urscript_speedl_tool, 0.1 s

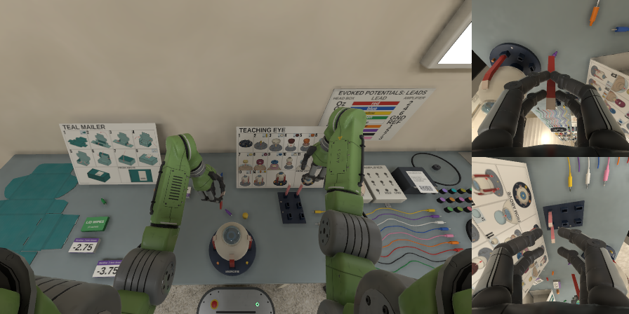R 282 589 415, -13 99 1, -11 0 -99, 23, tips 19 -19 147, 18 20 147, -18 20 147, -18 -19 146. L -72 625 336, 34 94 -8, 23 0 97, 0, tips 18 6 146, 18 -7 146, -18 -13 147, -18 16 146. Base. Head 0 50. Camera 793, 0 77 64, 100 0 0

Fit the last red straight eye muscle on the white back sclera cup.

speedl(in_tool([0.000, 0.000, 0.000, 0.00, 0.00, 0.00]), a=5) # right
rq_move(209) # right
set_thumb([0.000, 0.000, 0.000]) # right
set_index([0.000, 0.000, 0.000]) # right
set_middle([0.000, 0.000, 0.000]) # right
set_ring([0.000, 0.000, 0.000]) # right
speedl(in_tool([-0.087, 0.004, 0.029, 0.53, 0.03, 1.50]), a=5) # left
rq_move(255) # left
set_thumb([0.000, 0.000, 0.000]) # left
set_index([0.000, 0.000, 0.000]) # left
set_middle([0.000, 0.000, 0.000]) # left
set_ring([0.000, 0.000, 0.000]) # left
set_base([0.000, 0.000, 0.00])
set_head([0.00, 0.00])
